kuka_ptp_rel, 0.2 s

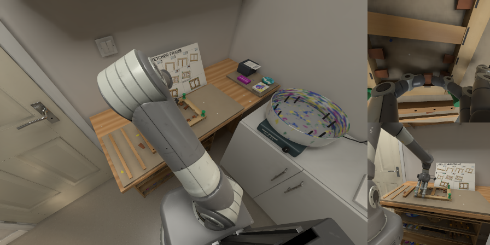R joints -43 33 -49 110 13 73 117, 518 58 32, -16 9 -98, -93 -34 12, 12, tips 0 -20 158, 30 115 165, 0 15 160, -30 108 169. Torso joints 707. Camera 11 130 690, 59 -22 -78, -35 -94 0

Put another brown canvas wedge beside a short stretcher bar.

PTP_REL {A1 -0.07, A2 -0.11, A3 -0.07, A4 -0.02, A5 -0.13, A6 0.11, A7 0.05}
GRIP(9.2)
SET_thumb({thumb_x 0.0, thumb_y -1.0, thumb_z 1.5})
SET_middle({middle_x 0.0, middle_y 2.5, middle_z 2.0})
